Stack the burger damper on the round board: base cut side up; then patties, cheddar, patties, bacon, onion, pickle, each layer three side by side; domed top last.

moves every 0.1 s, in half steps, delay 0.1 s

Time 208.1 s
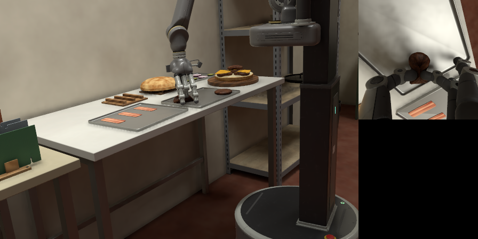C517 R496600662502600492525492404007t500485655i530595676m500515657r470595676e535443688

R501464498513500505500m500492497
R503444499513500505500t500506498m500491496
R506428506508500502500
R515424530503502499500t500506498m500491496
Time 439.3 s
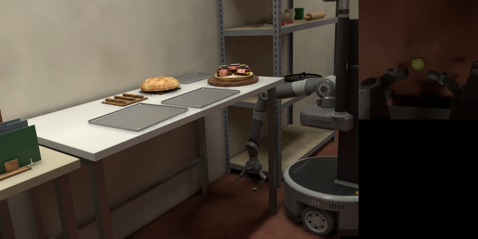C517 R609806852501600499425502566042t500466658i530625656m500531660r470625657e631643831

R499534502
R500544500
R500542500501500503500
R500534500
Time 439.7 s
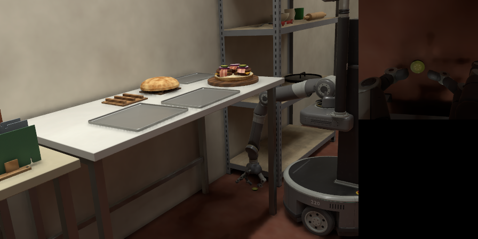C517 R609812852502600499425502566042t500466658i530625656m500531660r470625657e632650830

R500524500
R500512500
hold
hold
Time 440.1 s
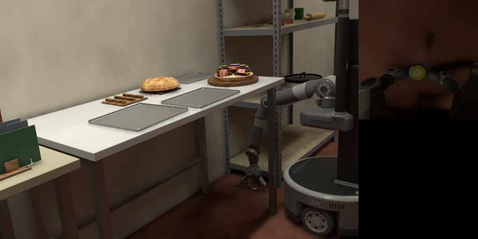C517 R609818852501600499425501566042t500466658i530625656m500531660r470625657e634656830

R499502502
R499506502
hold
Rm500501501
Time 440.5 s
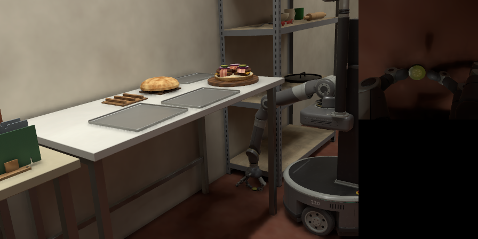C517 R609819852500600500425501566041t500466658i530625656m500531659r470625657e634657829

hold
Rm500502501
hold
Rm500502502
Rt500505500m500497501
R501502498t500506500m500496501
R501500498m500496501
Rt500504500m500495500
Rt500499500i500499501m500498500r500499501
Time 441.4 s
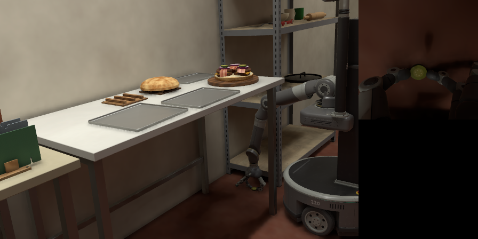C517 R609818852500600500425500566035t500471658i530625656m500529660r470625657e634656830

Rt500501499i500495504m500495498r500495505
Rt500502499i500493506r500493506
Ri500493506r500493506
Ri500492506r500492506
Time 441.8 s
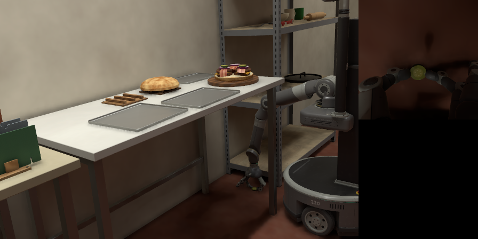C517 R609818852500600500425500566032t500471658i530621660m500526659r470620661e634656830

Ri500492506r500492506
R503500499i500492506r500492506
R504500498i500492506m500498500r500492506
R504500498i500494504r500494504
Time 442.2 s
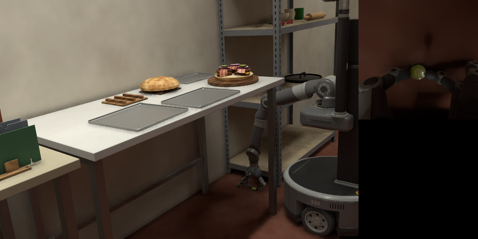C517 R609818852499600500425499566031t500471658i530616664m500526659r470616664e633656830

R504500498i500496502r500496503
R504500498r500497502
R502498497i500497502
R501496498i500498502r500498501
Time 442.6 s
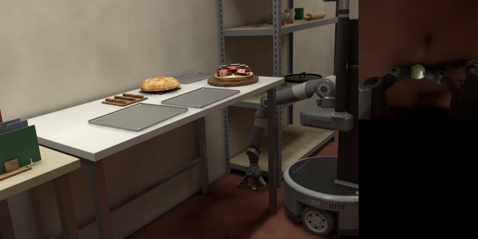C517 R609817852499600500425499566030t500471658i530613666m500525659r470614666e633655830

R501494498
R501492498i500499500
R500492500
R499490502i500501499
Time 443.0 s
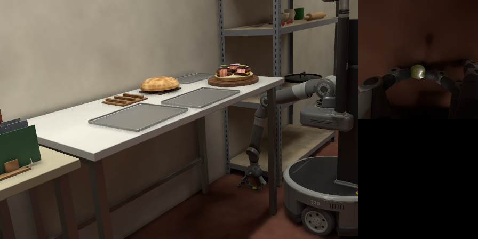C517 R609816852500600500425500566030t500472658i530611667m500525659r470612667e633654830

R499490502
hold
hold
hold
hold
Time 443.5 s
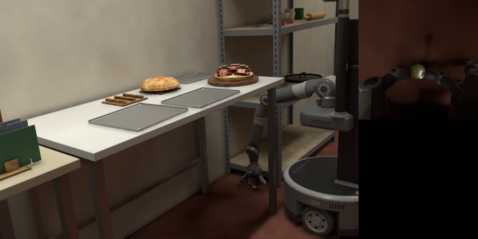C517 R609815852500600500425501566030t500472658i530612666m500525659r470612667e633652830

R500484500r500501499
R500468500
R499460502
R500460500
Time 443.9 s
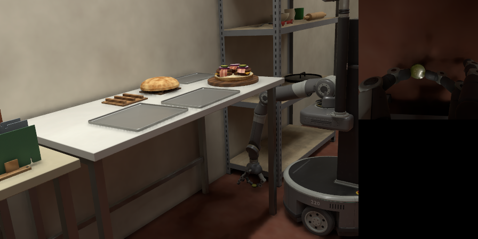C517 R609810852500600500425500566030t500472658i530612666m500525659r470613666e632648831

R500462500
R500466500
R500480500
hold
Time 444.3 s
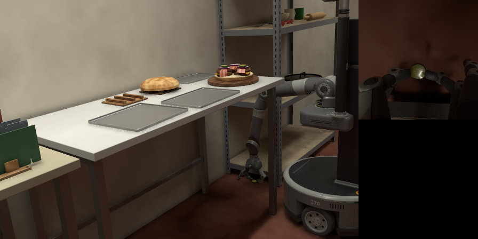C517 R609802852500600500425500566030t500472658i530612666m500525659r470613666e631639832

R500500500
hold
R500496500
R500484500
R501464498
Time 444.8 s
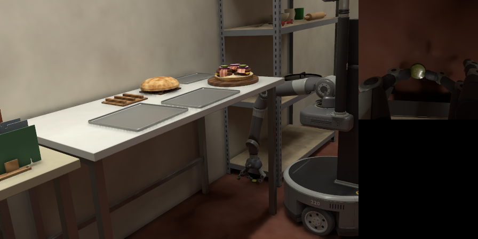C517 R609802852500600499425501566030t500472658i530612666m500525659r470613666e631638832

R502438497502500501500
R502416497
R503394495502500501500
R504378493501500503500
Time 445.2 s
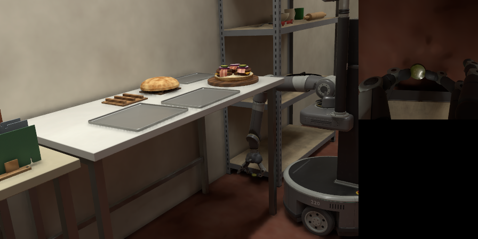C517 R609789851499600501425499566030t500472658i530612666m500525659r470613666e630625833

R504368493501500503500
R504368493502500501500
R502368492502500501500
R504368493502500501500
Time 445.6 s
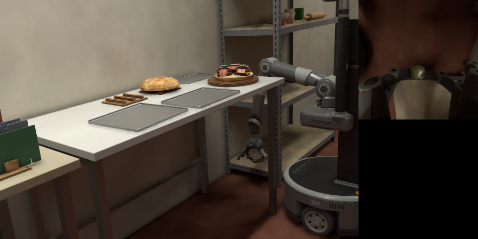C517 R610761850497600503425496565030t500472658i530612666m500525659r470613666e633597829

R504368493502500501500
R504368493
R504368493499500502500
R503368495501500503500
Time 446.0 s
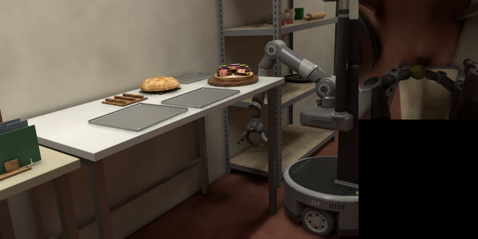C517 R611731848495600505425493565030t500472658i530612666m500525659r470613666e642570820

R503368495502500501500
R504368493502500501500e572416442
R504368493501500503500
R506368494
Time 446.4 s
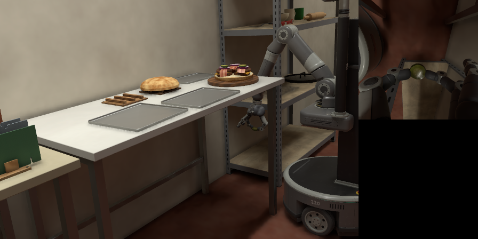C517 R612702847492599507425489565030t500472658i530612666m500525659r470613666e657549807

R504368493502500501500
R504368493502500501500
R504366493
R504366493502498501500
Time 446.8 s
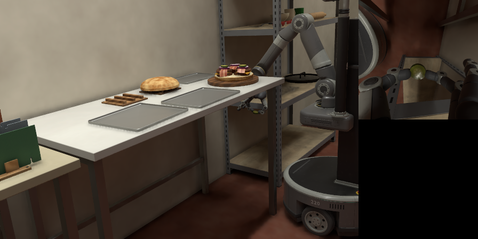C517 R613673845490599509425486565030t500472658i530612666m500525659r470613666e674536792

R504368493501498503500
R504366493501500503500
R504366493
R504364493502498501500
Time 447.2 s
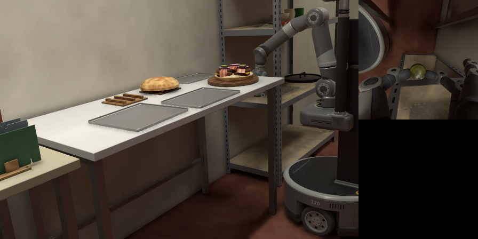C517 R614643843488599511425484564030t500472658i530612666m500525659r470613666e688530777

R503366495
R504366493502500501500
R504366493501500503500
R504366493
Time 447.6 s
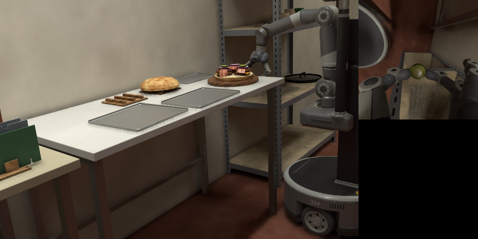C517 R615614841486598512424481563030t500472658i530612666m500525659r470613666e697528767

R502368489500498500500
R494374478502498501500
R480390459500496500500
R465410441498494499500
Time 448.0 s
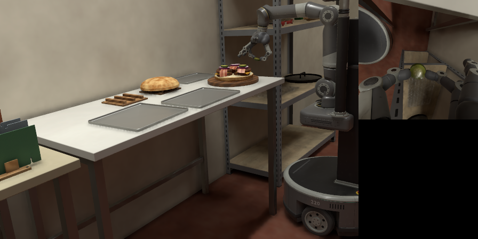C517 R616585838484598513424479562030t500472658i530612666m500525659r470613666e700528763

R452434427497494498500
R447452419498494496500
R444470417496494495500
R443482419494494494500
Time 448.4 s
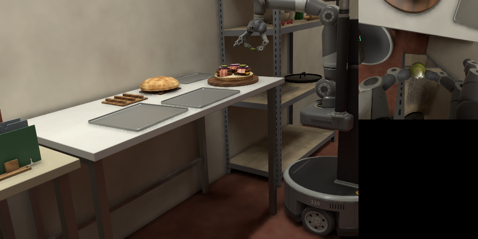C517 R606570822485598512421481558030t500472658i530612666m500525659r470613666e698528764

R442494421493494492500
R442500421493496492500
R442502421493496492500
R444502422495494493500
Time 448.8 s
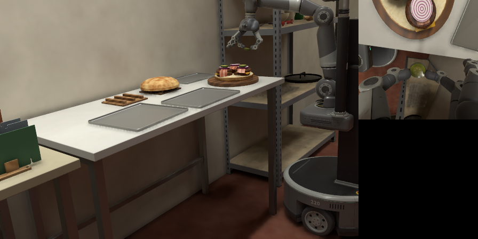C517 R594568804490599507418488556030t500472658i530612666m500525659r470613666e690529769

R444504422495494493500
R445502423492496493500
R447502431492496493500
R455504442494496494500
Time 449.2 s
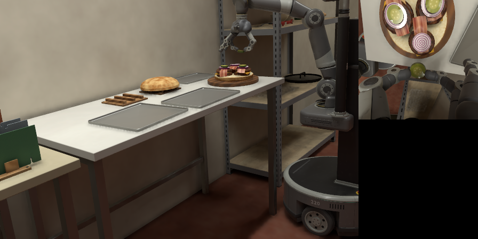C517 R581568787496600503416495553030t500472658i530612666m500525659r470613666e676532773

R470508460498498496500
R485514478
R493510492
hold
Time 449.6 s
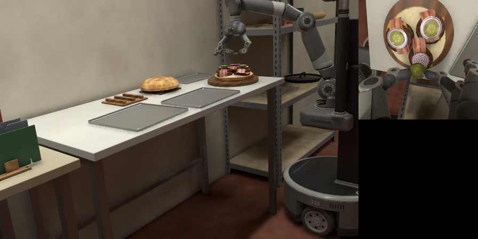C517 R574570777500600501415499552030t500472658i530612666m500525659r470613666e667534775

hold
R502498501
hold
hold
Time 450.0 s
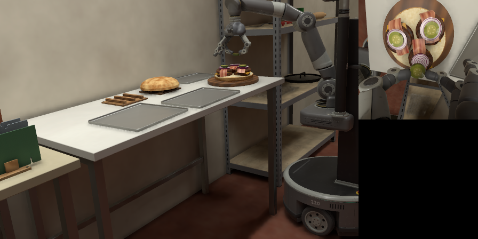C517 R574570777500600501415499552030t500472658i530612666m500525659r470613666e667534775

R496518502498498499500
R491536504
R491544504
R494542503
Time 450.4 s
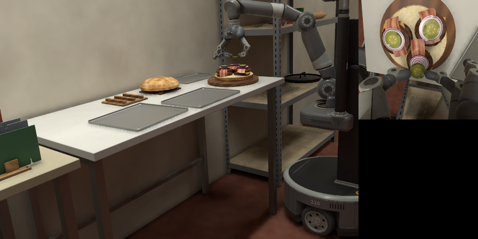C517 R573576777500600500414500551030t500472658i530612666m500525659r470613666e667534775

R496536502
R498526499
R501512498
Ri500501500
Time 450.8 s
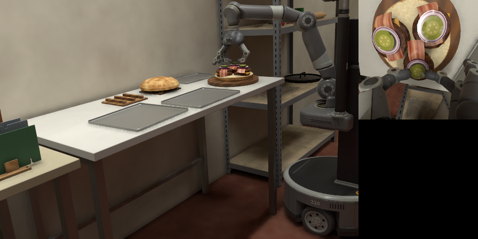C517 R572583778500600500414500551030t500472658i530612666m500525659r470613666e668534775

Rt500501500i500504498m500499500r500503498
R500496500t500498500i500508494m500503500r500508494
Rt500496500i500510492m500505500r500510493
R500496500t500496500i500505496m500505500r500509493
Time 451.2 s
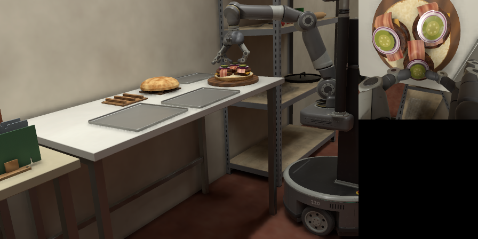C517 R572582778500600500414500551033t500471658i530618663m500527660r470618662e669534775

Ri500505496
Ri500504497
hold
hold
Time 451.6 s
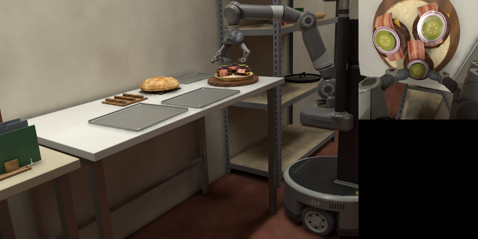C517 R572582778500600500414500551040t500468658i530623658m500531660r470625657e668534775

R500498500t500496500m500504500
R500492500
R500482500t500493506m500509509
R499472497t500493508
